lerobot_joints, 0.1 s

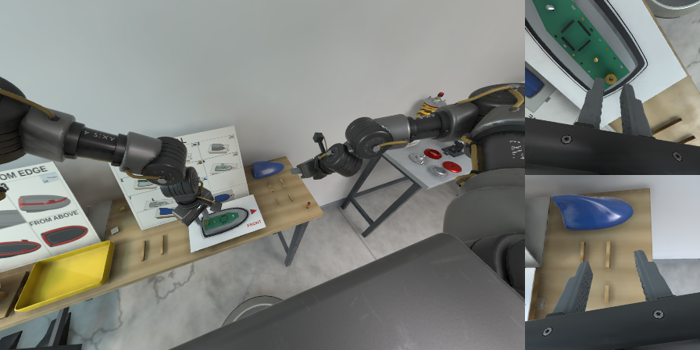R joints 100 61 -118 133 -44 -42 -46, 512 -309 145, 65 15 -74, 21 -98 0, 50. L joints 107 4 -128 109 -50 4 -131, 455 74 77, 1 -2 -100, -62 78 -2, 20. Torso joints 782. Base. Camera 124 -27 625, 63 -21 -75, -32 -95 0
{"right_j1.pos": 100.5, "right_j2.pos": 61.0, "right_j3.pos": -117.8, "right_j4.pos": 133.3, "right_j5.pos": -43.6, "right_j6.pos": -42.1, "right_j7.pos": -45.8, "right_grip.pos": 45, "left_j1.pos": 106.6, "left_j2.pos": 4.5, "left_j3.pos": -127.9, "left_j4.pos": 109.2, "left_j5.pos": -49.7, "left_j6.pos": 4.1, "left_j7.pos": -130.6, "left_grip.pos": 18, "t1.pos": 781.5, "forward.pos": 0.0, "left.pos": 0.0, "turn_left.pos": 0.0}

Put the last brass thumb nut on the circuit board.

{"right_j1.pos": 100.5, "right_j2.pos": 60.7, "right_j3.pos": -117.9, "right_j4.pos": 133.3, "right_j5.pos": -43.8, "right_j6.pos": -42.1, "right_j7.pos": -45.4, "right_grip.pos": 45, "left_j1.pos": 106.9, "left_j2.pos": 12.9, "left_j3.pos": -127.1, "left_j4.pos": 111.7, "left_j5.pos": -48.4, "left_j6.pos": 3.5, "left_j7.pos": -124.1, "left_grip.pos": 20, "t1.pos": 781.5, "forward.pos": 0.0, "left.pos": 0.0, "turn_left.pos": 0.0}
